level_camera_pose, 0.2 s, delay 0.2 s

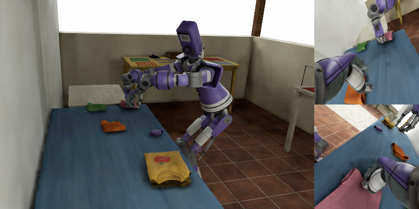R -180 739 2087, -5 98 17, 27 17 -95, 3, tips 17 41 121, 22 58 124, 4 61 123, -12 59 122. L -112 617 1753, 0 100 0, 74 0 -68, 36, tips 14 -21 124, 21 -72 125, 4 -72 126, -13 -73 121. Base. Camera 1560, 1 32 95, 100 -5 0
R455685772495598517527517405003t500500500i500500500m500500500r500500500 L472654688500600500574500432036t500500500i500500500m500500500r500500500 B500500500

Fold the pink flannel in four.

R455686773496598517527518405000t501520491i499486495m501493498r500498500 Lr500501500
